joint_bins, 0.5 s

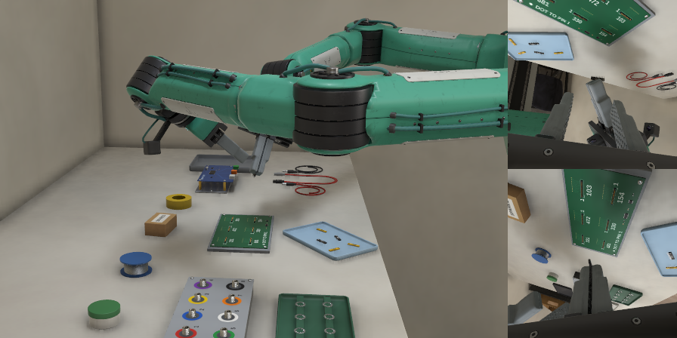R joints 96 20 -101 93 -75 42 -52, 611 100 923, 9 63 -77, -86 -34 -38, 1. L joints 88 30 -87 62 136 -100 -106, 644 143 964, -53 -55 -65, 64 -76 12, 45. Torso joints 548. Camera 328 1262 1231, 23 -94 -25, -97 -24 1

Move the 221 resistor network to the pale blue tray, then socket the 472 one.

108 81 126 43 168 173 141 1 136 145 122 101 127 95 98 105 129
